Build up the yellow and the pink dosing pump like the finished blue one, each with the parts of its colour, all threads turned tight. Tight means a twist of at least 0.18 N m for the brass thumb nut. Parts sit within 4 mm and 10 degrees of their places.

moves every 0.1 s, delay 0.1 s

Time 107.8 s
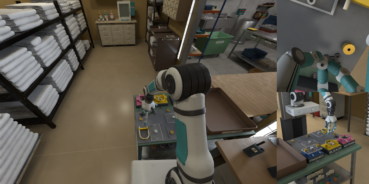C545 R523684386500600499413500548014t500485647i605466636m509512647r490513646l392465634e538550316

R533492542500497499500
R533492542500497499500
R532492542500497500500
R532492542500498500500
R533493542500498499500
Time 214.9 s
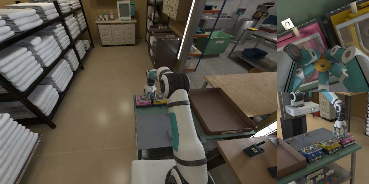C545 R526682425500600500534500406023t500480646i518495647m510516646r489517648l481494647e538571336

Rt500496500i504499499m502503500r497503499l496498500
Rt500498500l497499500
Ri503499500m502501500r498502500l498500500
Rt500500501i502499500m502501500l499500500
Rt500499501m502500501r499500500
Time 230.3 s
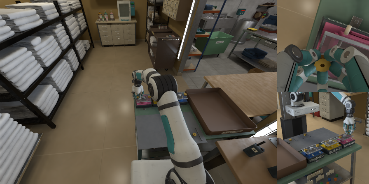C545 R499681422500600501577500436020t500481647i516494647m510514647r489514647l483494646e526573334

R501500499500529500500t500499500i501501500m500501500r500499500l500499500
R501500499501516500500i501500500r499500500l500499500
Rt500499500i501500500m500501500l500499500
R501500499500500500500t500499500i501500500m501501500r500500499l500499500
Rt500496500i504500500m502503500r498502499l497499499
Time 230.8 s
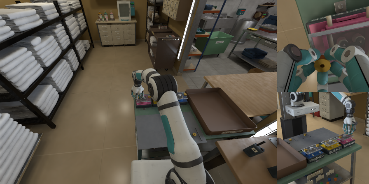C545 R499681422500600501549501413024t500480647i518493647m511516647r487516648l481494647e526573334

Rt500496500i506499500m503504500r497505499l495498499
R501498499500498500500i504499500
R501498498500488500500r499502500l498500500
R501498499500476500500
R501499499500463500500i500500499
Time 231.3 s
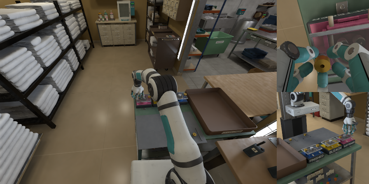C545 R499681422501600501560500420033t500476647i523492647m514520647r485520646l477492646e526573334

R502499499500453500500r501500500
R502499499500450500500
R501498499500449500500
R501498499500448500500
R501499499499448500500
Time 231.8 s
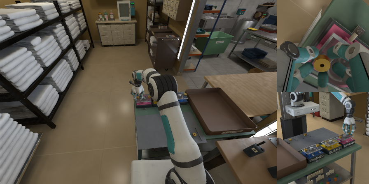C545 R499681422500600501600500498032t500476647i523493646m514520647r486520646l477493646e526573334

R501499499499449500500
R501499499500449500500
R501498499501448500500
R501498499500448500500
R501499499500449500500
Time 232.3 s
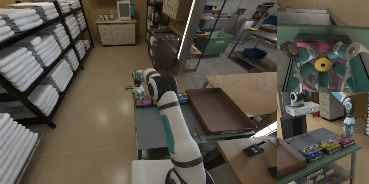C545 R499681422500600501564500577032t500476647i523493646m514520647r486520646l477493646e526573334

R501500499500449500500
R501499499500449500500
R501499499500448500500
R501499499500448500500
R501498499500449500500
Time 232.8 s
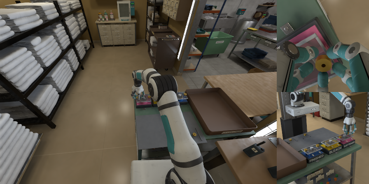C545 R499681422500600500461500592032t500476647i523493646m514520647r486520646l477493646e526573334

R501498499500449500500
R501499499501448500500
R501499499501448500500
R501499499500449500500
R501499499500449500500
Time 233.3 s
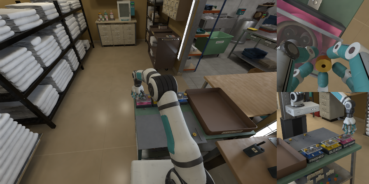C545 R499681422500600500402499518032t500476647i523493646m514520647r486520646l477493646e527573334

R501499499500449500500
R501498499500448500500
R501499499501448500500
R501499499501449500500
R501498499500449500500
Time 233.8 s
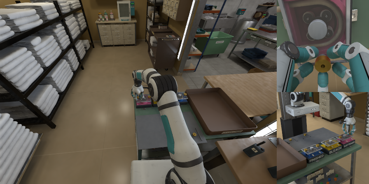C545 R499681422499600500431500427032t500476647i523493646m514520647r486520646l477493646e527573334

R501499499500449500500t500501500m499498500
R501499499501456500500t500505500i497501500m497496500r502497500l503501500
R501499499501466500500t500505500i496501500m497495499r503496500l504501500
R501498499500488500500t500505500m497495499r503496500l504501500
R501499499500512500500t500505500i496502500m497495500r503496500l504501500
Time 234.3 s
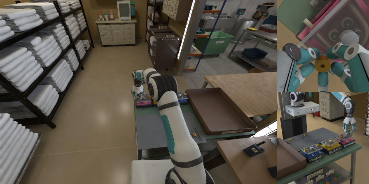C545 R499681422500600500502500400025t500480647i520493646m511516647r488517647l480493646e526573334

R501499499500532500500t500501500i496502500m500499500r503496500l504502500
R501499499500545500500i496502500m500500499r500499500l500501500
R501500499500550500500i495501500
R501499499500551500500t500505498i497501498m495495497r502494497l505501498
R501499499500552501500t500508496i492503495m493491495r506490494l510502495
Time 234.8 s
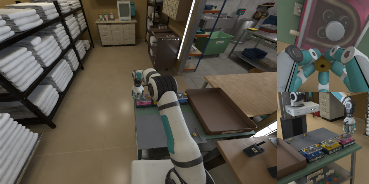C545 R499681422500600500435500424023t500481647i516494647m512516647r489517648l480495647e526573334

R501499500500552501500t500511495i488504492m491488493r508486492l514504493
R501499500500552500500
R501498500500552500500
R501498500500551500500i489505494l512503494
R502498500500551500500
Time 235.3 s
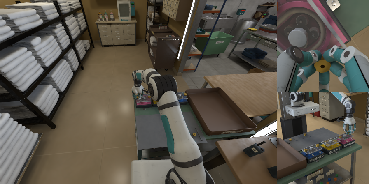C545 R499681422500600500401500513019t500483647i516494646m511514646r491517647l482495646e526573335

R502498500500552500500
R502499500500552500500
R502499500500552500500
R502498500501552500500
R502498500501551500500i489506494m491489493r505486493l512502494
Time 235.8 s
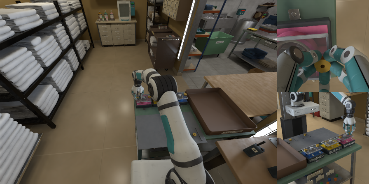C545 R499681422500600500457500590019t500483647i516494646m511514646r491517647l482495646e526573335

R503499500500551500500
R503499500500552500500
R503499499500552500500
R503499499500552500500
R503499499500552500500
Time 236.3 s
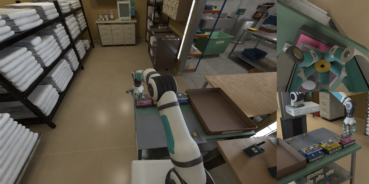C545 R499681422500600500552500586019t500482647i516494647m511513646r491516647l483495646e527573335

R503499499500551500500
R503499499500551500500
R503499498500552500500
R502499498500552500500
R502499498500551500500
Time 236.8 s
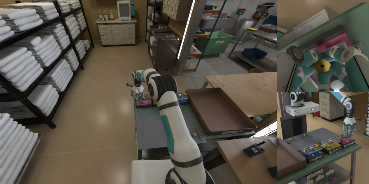C545 R499681422500600500600500503019t500482647i516494647m511513646r491516647l482494646e527573334

R502499498500551500500
R502499498500552500500
R502499498500547500500t500506497i495504497m495494497r503493497l507502497
R502499498500537500500t500501500i499500500m500499500r500499500l501500500
R501499499500525500500t500499500i501500500m501500500r500501500l500500499
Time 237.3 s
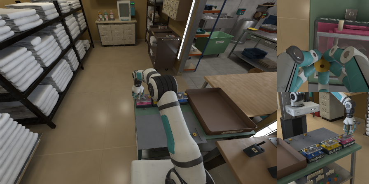C545 R499681422499600501563501422020t500482647i516494647m511514647r490516647l482494647e527573334

R501499499500512500500i501500500m501501500l500500499
Rt500499499m500501499r499500499l500500499
Ri501500500r499500500l499499500
Rt500496500i505499500m502504500r497503500l496498500
Rt500495500i506499499m503505500r495504499l494498500
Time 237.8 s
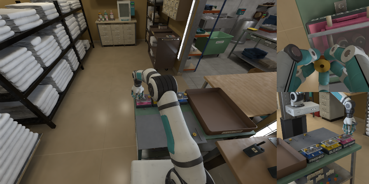C545 R499681422500600500549501413025t500479647i518492647m512515646r489518647l479493647e527573334

R501499499500495500500t500496500r497502500l496499500
R501499499500485500500i502500500m501502500r498500500l499500500
R501499499500472500500l501500500
R501498499500459500500
R501498499500452500500
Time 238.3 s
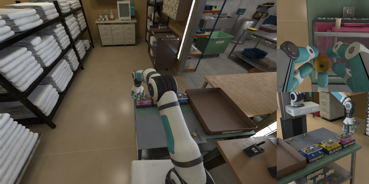C545 R499681422500600500580500440033t500475647i523492647m514519646r485520647l476492647e526573335

R501499499500449500500
R501499499500448500500
R501499499500449500500
R501499499500449500500
R501499499500448500500t500501500
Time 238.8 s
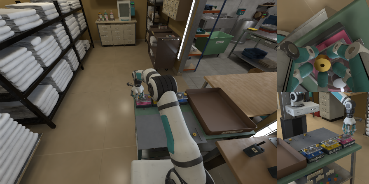C545 R500681422500600500594500533033t500475647i523492647m514519646r485520647l476492646e526573335

R501498499500448500500
R501498499500449500500
R501499499500449501500
R501499499500448501500
R501499499500448500500
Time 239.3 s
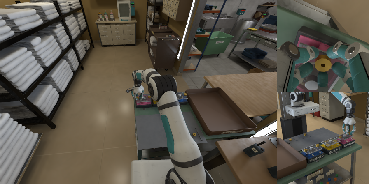C545 R499681422500600500523500597032t500476647i523492647m514519646r485520647l476492646e527573335

R501499499500449500500
R501499499500449500500
R501498499500448500500
R501498499500448500500
R501499499501449500500
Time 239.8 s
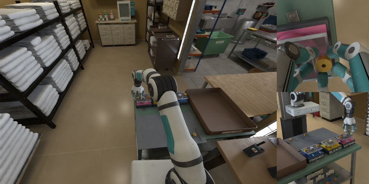C545 R499681422500600500431500573032t500476647i523492647m514519646r485520647l476492646e526573335

R501499499501449500500
R501499499500448500500
R501499499500448500500
R501499499500449500500
R501499499500449500500
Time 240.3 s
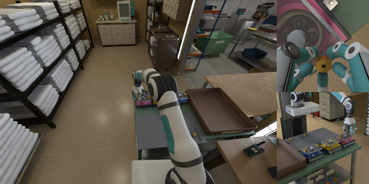C545 R499681422500600500402500482032t500476647i523492647m514519646r485520647l476492646e526573334

R501499499500448500500
R501499499500448500500
R501498499500449500500
R501498499500449500500
R501499499501450500500t500503500i499501500m499499500r501498500l501500500
